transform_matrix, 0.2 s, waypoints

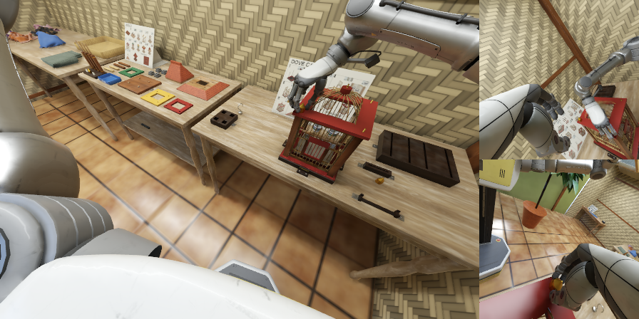R 666 -27 278, 0 0 -100, -42 91 0, 19, tips 15 31 134, 26 67 136, 7 67 136, -11 44 71. L 634 151 581, 22 -26 -94, -60 72 -34, 42, tips 14 -22 134, 25 -80 135, 7 -80 135, -11 -80 131. Base. Camera 130 26 585, 61 20 -77, 31 -95 0
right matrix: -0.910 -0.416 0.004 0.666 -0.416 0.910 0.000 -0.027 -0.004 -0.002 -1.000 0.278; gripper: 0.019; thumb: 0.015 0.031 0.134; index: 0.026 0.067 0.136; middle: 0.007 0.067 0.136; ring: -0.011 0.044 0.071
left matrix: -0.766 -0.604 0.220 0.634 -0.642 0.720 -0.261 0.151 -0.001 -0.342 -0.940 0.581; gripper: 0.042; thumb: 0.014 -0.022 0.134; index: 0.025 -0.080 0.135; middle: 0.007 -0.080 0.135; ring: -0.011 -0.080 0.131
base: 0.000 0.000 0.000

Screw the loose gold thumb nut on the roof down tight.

right matrix: -0.997 -0.079 0.003 0.666 -0.079 0.997 -0.003 -0.029 -0.002 -0.003 -1.000 0.278; gripper: 0.002; thumb: 0.018 0.060 0.123; index: 0.024 0.054 0.131; middle: 0.006 0.055 0.130; ring: -0.011 0.044 0.068
left matrix: -0.766 -0.604 0.220 0.634 -0.643 0.721 -0.261 0.150 -0.001 -0.341 -0.940 0.581; thumb: 0.013 -0.022 0.134; ring: -0.011 -0.081 0.131
